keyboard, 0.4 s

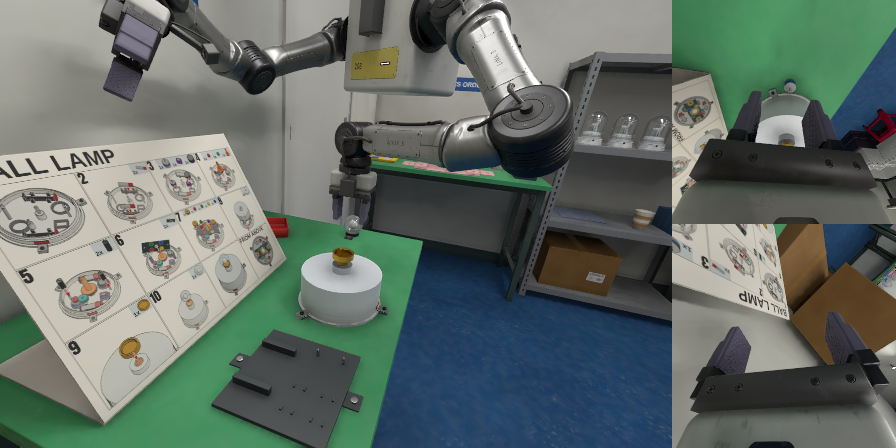R -307 -23 507, -2 76 -65, 63 -50 -60, 94. L 50 243 696, 0 100 0, 94 0 -34, 52. Base. Camera 380, 2 36 93, 100 -7 0

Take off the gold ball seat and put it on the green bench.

L> a11 r13 s87
